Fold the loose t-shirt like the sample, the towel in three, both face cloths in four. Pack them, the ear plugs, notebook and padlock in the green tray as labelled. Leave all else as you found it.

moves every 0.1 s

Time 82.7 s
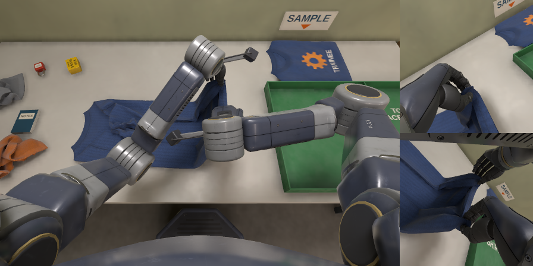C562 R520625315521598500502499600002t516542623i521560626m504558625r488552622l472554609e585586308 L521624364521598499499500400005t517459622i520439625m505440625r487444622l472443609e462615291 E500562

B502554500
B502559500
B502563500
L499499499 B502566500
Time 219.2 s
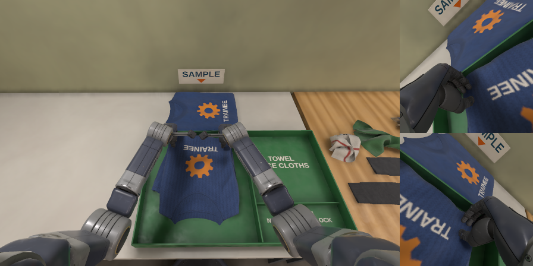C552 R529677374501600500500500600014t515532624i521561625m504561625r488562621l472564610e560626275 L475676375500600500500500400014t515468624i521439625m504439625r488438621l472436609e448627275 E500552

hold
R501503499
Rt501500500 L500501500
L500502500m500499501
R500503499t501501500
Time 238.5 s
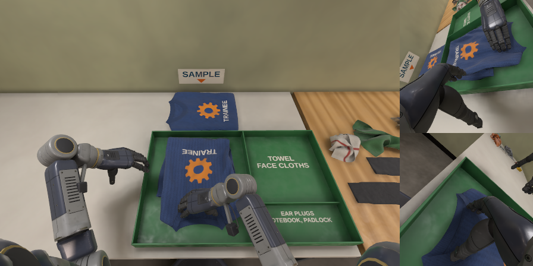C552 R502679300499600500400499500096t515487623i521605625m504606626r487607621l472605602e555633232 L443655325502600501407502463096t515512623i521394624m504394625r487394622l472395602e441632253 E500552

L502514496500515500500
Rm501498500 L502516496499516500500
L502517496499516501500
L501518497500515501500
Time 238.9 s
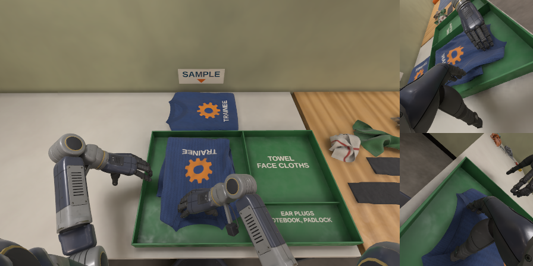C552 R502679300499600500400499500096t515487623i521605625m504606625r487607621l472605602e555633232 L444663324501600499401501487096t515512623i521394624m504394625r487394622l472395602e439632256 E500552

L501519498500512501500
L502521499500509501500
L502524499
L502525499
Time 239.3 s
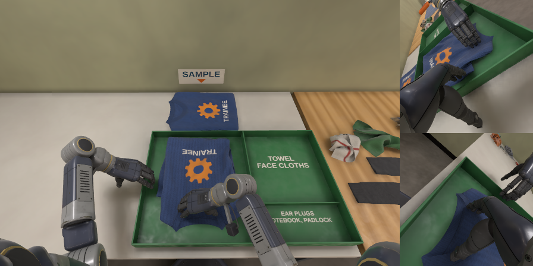C552 R502679300500600500400500500096t515487623i521605625m504606625r487607621l472605602e555633232 L444672324500600499400500501096t515512623i521394624m504394625r487394622l472395602e438632257 E500552

L502521499
Rm500498501 L501515499
L500508499
hold
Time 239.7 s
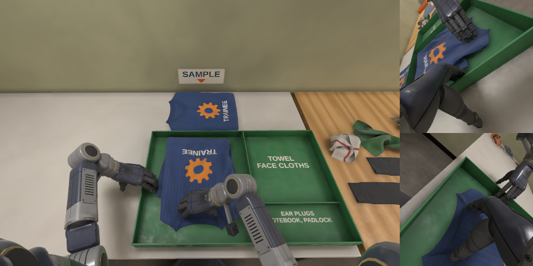C552 R502679300500600500400500500096t515487623i521605625m504606625r487607621l472605602e555633232 L445680324500600499400500501096t515512623i521394624m504394625r487394622l472395602e439632256 E500552

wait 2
Rm501498501
L501499499
hold
L502499499
L503499499
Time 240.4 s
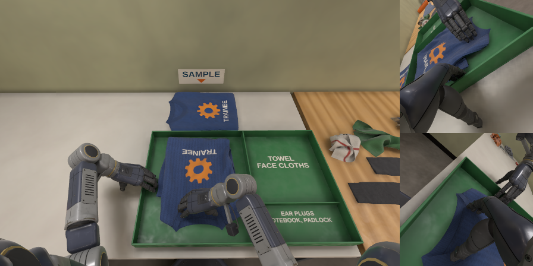C552 R502679300500600500400500500096t515487623i521605625m504606625r487607621l472605602e555633232 L445679323500600499400500500096t515512623i521394624m504394625r487394622l472395602e439632256 E500552

L505500499
L507500499
L508499499
L508499499
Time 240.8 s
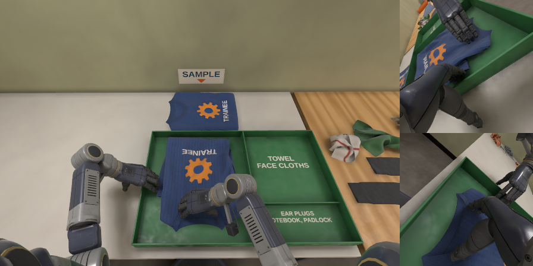C552 R502679300500600500400500500096t515487623i521605625m504606625r487607621l472605602e555633232 L448679323500600499400500500096t515512623i521394624m504394625r487394622l472395602e440632255 E500552

L508499499
L508499499
L509499499
L509500499501500500500
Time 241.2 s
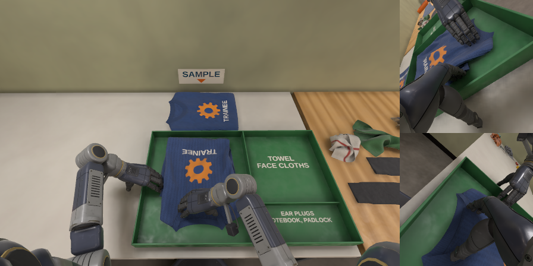C552 R502679300500600500400500500096t515487623i521605625m504606625r487607621l472605602e555633232 L451679323500600499400500500096t515512623i521394624m504394625r487394622l472395602e441632254 E500552

Rm500498501 L507500499
L505499499
L503499499
hold
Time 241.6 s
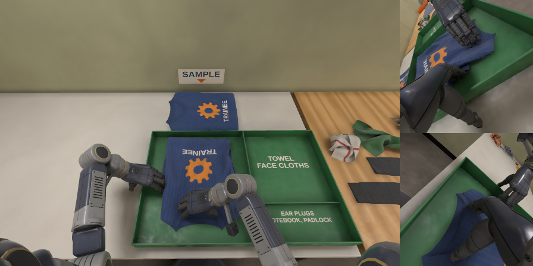C552 R502679300499600500400499500096t515487623i521605625m504606625r487607621l472605602e555633232 L453679323500600500400500500096t515512623i521394624m504394625r487394622l472395602e442633253 E500552

L501500499
hold
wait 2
R501496498 L496494499
R501487498499500497500 L492487500500500499500
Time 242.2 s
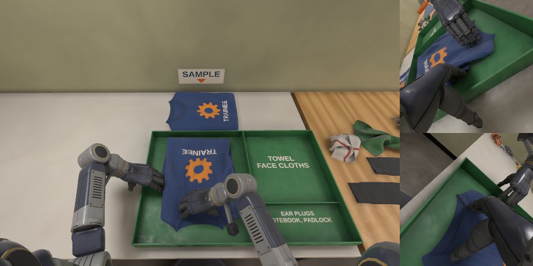C552 R502678300500600499400500500096t515487623i521605625m504605626r487607621l472605602e555633232 L452678323500600500400500500096t515512623i521394624m504394625r487394622l472395602e442632253 E500552

R500475499500503498500 L492478500500499499500
R502468500500506499500m500501499 L493472499500497500500
R504469499500509500500m500502499 L493471499500494500500
R506473500501510501500 L494474499500492500500
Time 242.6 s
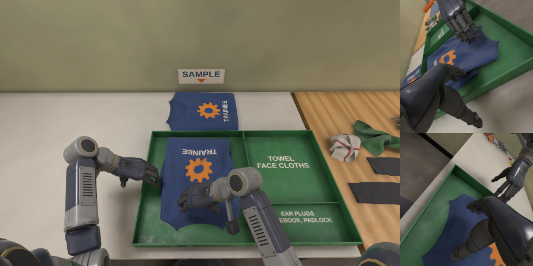C552 R503665300501600500401501511096t515487623i521605625m504606625r487607621l472605602e555633232 L449666323501600501400501494096t515512623i521394624m504394625r487394622l472395602e441632254 E500552

R508477501501512501500 L495478499500489499500
R509480502501514501500 L494480499501486498500
R512481503501515501500 L494480500501485498500
R514481505501515501500 L494480501501484499500
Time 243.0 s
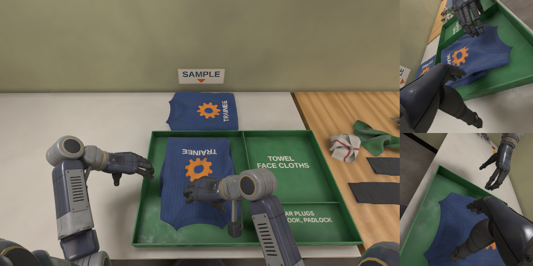C552 R508656301500600501405499532096t515487623i521605625m504606625r487607621l472605602e553632227 L446657324503600502404503473096t515512623i521394624m504394625r487394622l472395602e442633253 E500552

R516481507502514501500 L494481501501485499500
R519482508502514501500 L494482502501485498500
R521483510501515502500 L494482502501485498500
R522484511501515502500 L494482502501484499500
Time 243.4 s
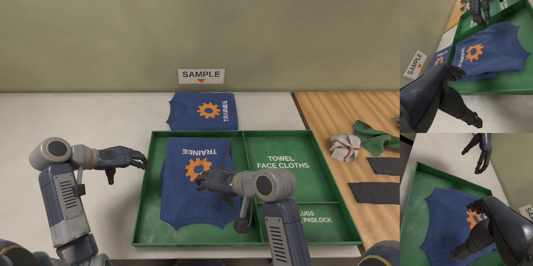C552 R516648306497600504415496552096t515487623i521605625m504606625r487607621l472605602e551631225 L444649325505600504413506451096t515512623i521394624m504394625r487394622l472395602e443633251 E500552

R525485512502514501500 L494483503501484499500
R527485514502514501500 L494485503501485499500
R529486516501515501500 L494486504501485498500
R531487517501515501500 L494486504502485498500
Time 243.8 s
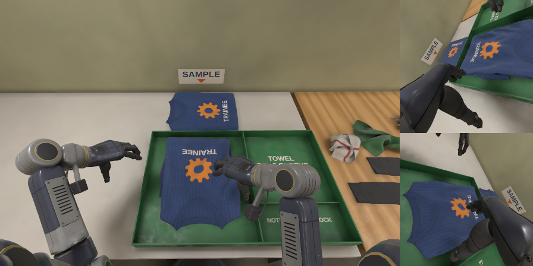C552 R528642313497600507429493570096t515487623i521605625m504606625r487607621l472605602e550632228 L441642327506600507427509432096t515512623i521394624m504394625r487394622l472395602e444633250 E500552

R533489518502515501500 L494488504502485499500
R535490519502515501500 L494489505501485499500
R537491520502514501500 L495490505501485499500
R539493522502514501500 L495492505501484499500
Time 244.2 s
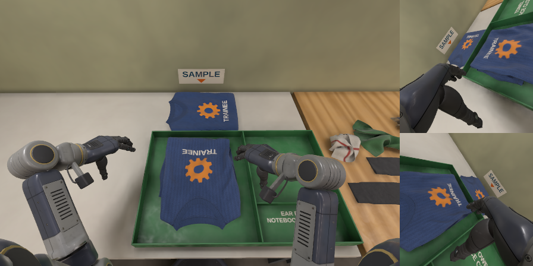C552 R544638322497599510446490584096t515487623i521605625m504606625r487607621l472605602e552633234 L438638330505599510445511417096t515512623i521394624m504394625r487394622l472395602e445633249 E500552

R541494523501515502500 L494494505501484498500
R541495523501515501500 L494495506501486498500
R534497519502512501500 L496497505501488499500
R525499514502508501500 L497499503501491500500
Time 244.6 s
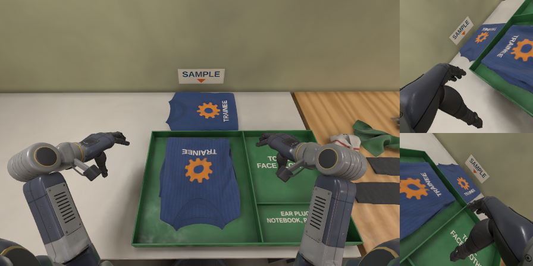C552 R560636331496599512464487592096t515487623i521605625m504606625r487607621l472605602e556634242 L436636332505599512464513408096t515512623i521394624m504394625r487394622l472395602e447633247 E500552

R513499507501504500500 L499499500501496500500
R504499501 L500499499
hold
hold
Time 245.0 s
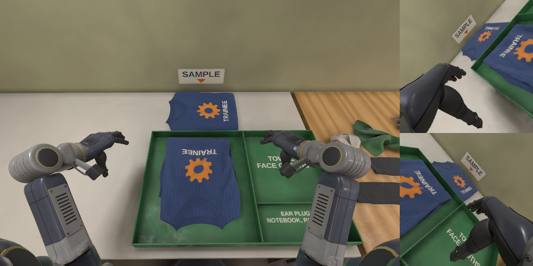C552 R562636332497599513466487593096t515487623i521605625m504606625r487607621l472605602e557634244 L436636333505599513465514407096t515512623i521394624m504394625r487394622l472395602e447633247 E500552

hold
hold
hold
R499500499
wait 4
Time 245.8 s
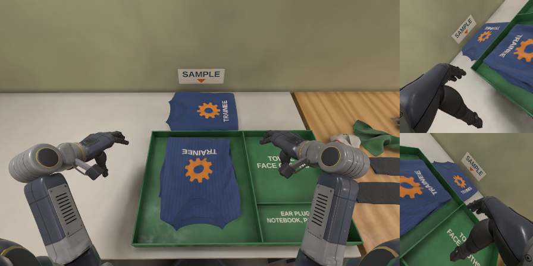C552 R562636332497599513466487593096t515487623i521605625m504606625r487607621l472605602e557634243 L435636333505599513465514407096t515512623i521394624m504394625r487394622l472395602e447633247 E500552

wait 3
B500501500
B499504500
B498508500
B498513500
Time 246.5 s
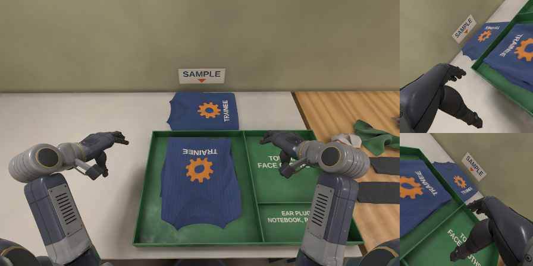C552 R562636332497599513466487593096t515487623i521605625m504606625r487607621l472605602e556634243 L435636333505599513465514407096t515512623i521394624m504394625r487394622l472395602e446633246 E500552

B498517500
B497521500
R498499499 B496525501
B495529501
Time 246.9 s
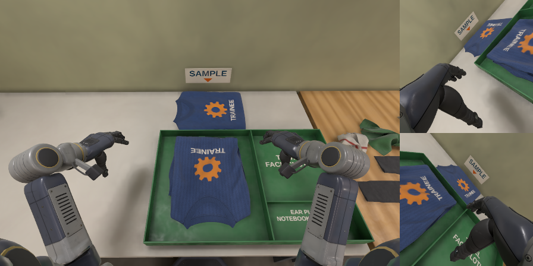C552 R562636332497599513466487593096t515487623i521605625m504606625r487607621l472605602e557634243 L435636333505599513465514407096t515512623i521394624m504394625r487394622l472395602e447633246 E500552

B495532500
B494536500
B493540501
B493543501
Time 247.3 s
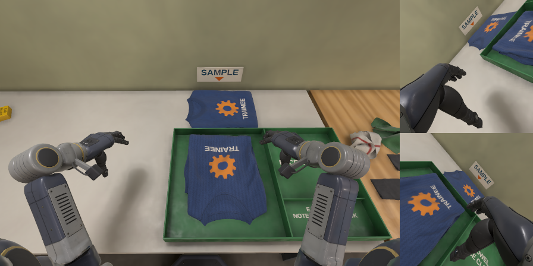C552 R562636332497599513466487593096t515487623i521605625m504606625r487607621l472605602e556634243 L435636333505599513465514407096t515512623i521394624m504394625r487394622l472395602e447633246 E500552

L498500499 B493546500
B492550500
B491553501
B491555501
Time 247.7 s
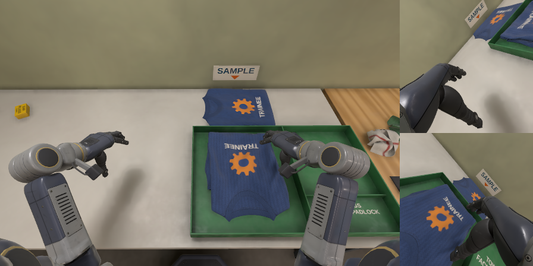C552 R562636332497599513466487593096t515487623i521605625m504606625r487607621l472605602e557634243 L435636333505599513465514407096t515512623i521394624m504394625r487394622l472395602e447633246 E500552

B491558501
B491560501
B490562501
B489564501
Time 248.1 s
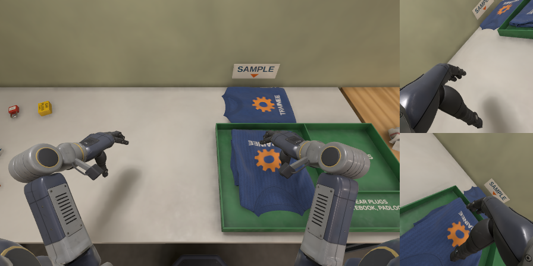C552 R562636332497599513466487593096t515487623i521605625m504606625r487607621l472605602e557634243 L435636333505599513465514407096t515512623i521394624m504394625r487394622l472395602e447633246 E500552

B489567501
B489568500
B489569500
B489570501
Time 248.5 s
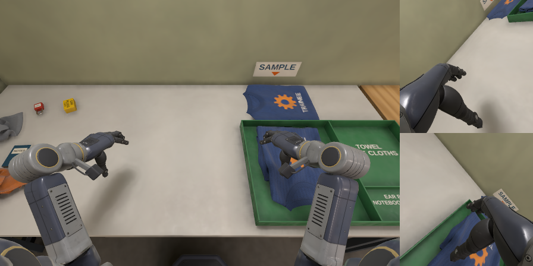C552 R562636332497599513466487593096t515487623i521605625m504606625r487607621l472605602e557634243 L435636333505599513465514407096t515512623i521394624m504394625r487394622l472395602e447633247 E500552

B489571501
B488571501
B488572501
B489572501
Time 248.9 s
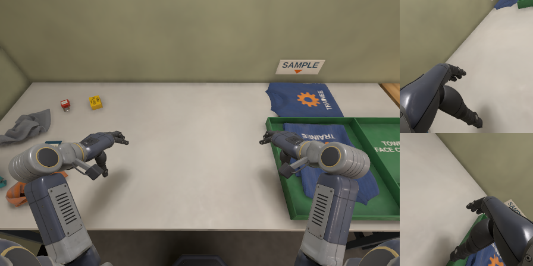C552 R562636332497599513466487593096t515487623i521605625m504606625r487607621l472605602e557634243 L435636333505599513465514407096t515512623i521394624m504394625r487394622l472395602e447633246 E500552

B489572501
B488572501
B488571501
B489570501
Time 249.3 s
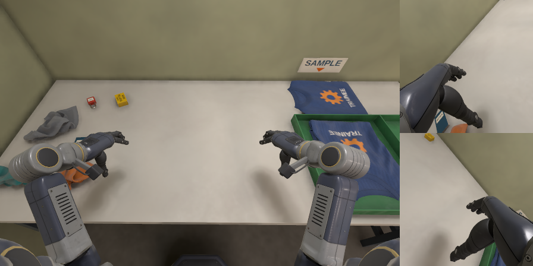C552 R562636332497599513466487593096t515487623i521605625m504606625r487607621l472605602e557634243 L435636333505599513465514407096t515512623i521394624m504394625r487394622l472395602e447633246 E500552

B489569501
B489567501
B489566501
B490564501
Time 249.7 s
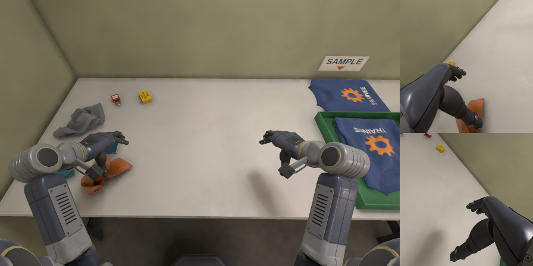C552 R562636332497599513466487593096t515487623i521605625m504606625r487607621l472605602e557634243 L435636333505599513465514407096t515512623i521394624m504394625r487394622l472395602e447633247 E500552

B490562500
B490560500
B491558501
B492555501
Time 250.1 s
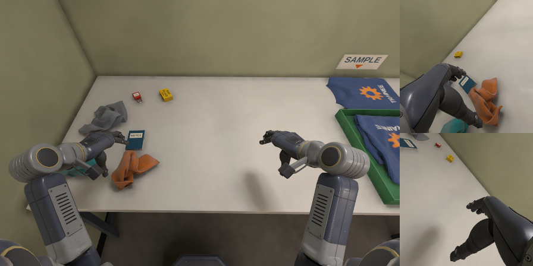C552 R562636332497599513466487593096t515487623i521605625m504606625r487607621l472605602e557634244 L435636333505599513465514407096t515512623i521394624m504394625r487394622l472395602e447633247 E500552

B492552501
B492549501
B492546500
B493542500
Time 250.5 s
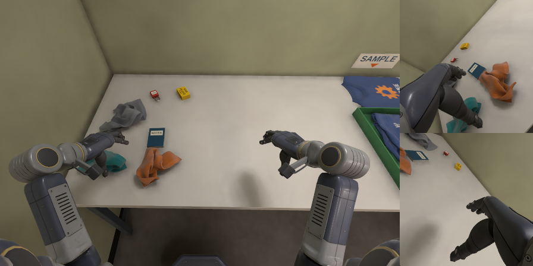C552 R562636332497599513466487593096t515487623i521605625m504606625r487607621l472605602e558634243 L436636333505599513465514407096t515512623i521394624m504394625r487394622l472395602e448633247 E500552

B494539501
B494536501
B495532500
B496528500
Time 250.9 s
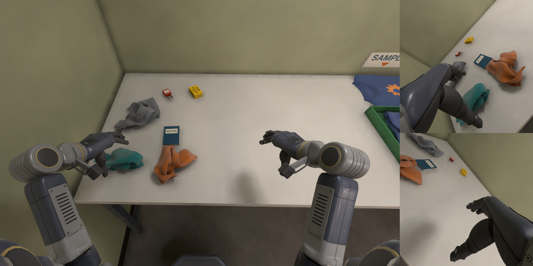C552 R562636332497599513466487593096t515487623i521605625m504606625r487607621l472605602e558634243 L436636333505599513465514407096t515512623i521394624m504394625r487394622l472395602e448633247 E500552

B496524500
B496520500
B497516500
B498512500
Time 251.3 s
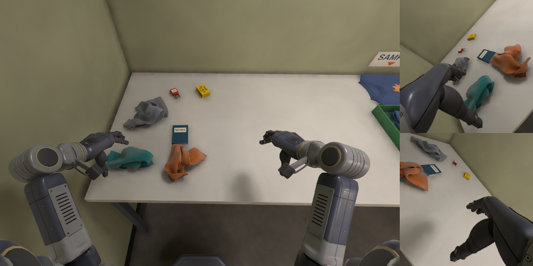C552 R562636332497599513466487593096t515487623i521605625m504606625r487607621l472605602e558634244 L436636333505599513465514407096t515512623i521394624m504394625r487394622l472395602e448633247 E500552

B499508500
hold
hold
hold
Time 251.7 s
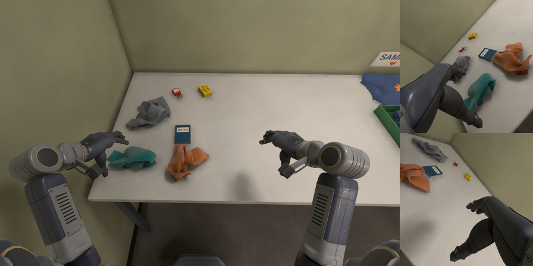C552 R562636332497599513466487593096t515487623i521605625m504606625r487607621l472605602e558634243 L436636333505599513465514407096t515512623i521394624m504394625r487394622l472395602e448633247 E500552

hold
hold
hold
hold
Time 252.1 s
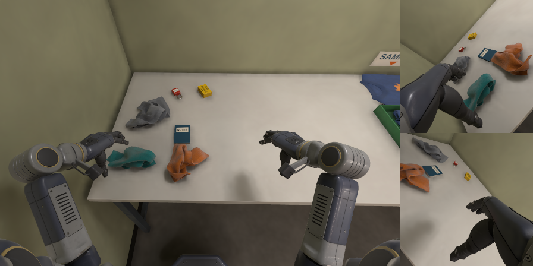C552 R562636332497599513466487593096t515487623i521605625m504606625r487607621l472605602e557634243 L435636333505599513465514407096t515512623i521394624m504394625r487394622l472395602e447633247 E500552

hold
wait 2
E503501
E516506
E531511
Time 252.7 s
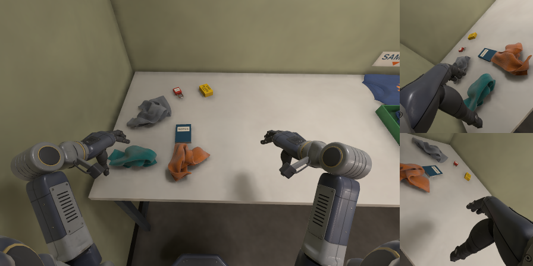C553 R564636331497599513467487594096t515487623i521605625m504606625r487607621l472605602e557633242 L437636334505599513464514408096t515512623i521394624m504394625r487394622l472395602e447633248 E501552

E534513
hold
hold
hold
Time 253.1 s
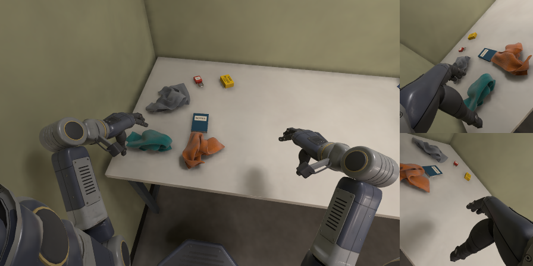C555 R575635324499599513478487597096t515487623i521605625m504606625r487607621l472605602e558633237 L449635341507599512453514413096t515512623i521394624m504394625r487394622l472395602e450633255 E508555

hold
hold
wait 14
B506500500
B516501500
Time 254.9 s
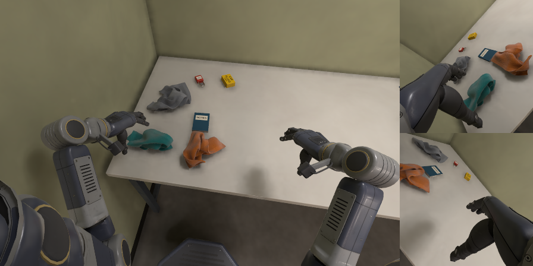C555 R575635324499599513479487597096t515487623i521605625m504606625r487607621l472605602e558633237 L450635342507599512453514413096t515512623i521394624m504394625r487394622l472395602e450633256 E508555

B528501499
B538502499
B546502499
B551502498
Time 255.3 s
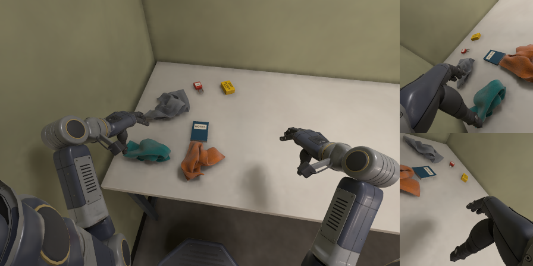C555 R575635324499599513479487597096t515487623i521605625m504606625r487607621l472605602e558633237 L450635342507599512453514413096t515512623i521394624m504394625r487394622l472395602e450633256 E508555

B553502498
B551503499
B547502499
B541502499
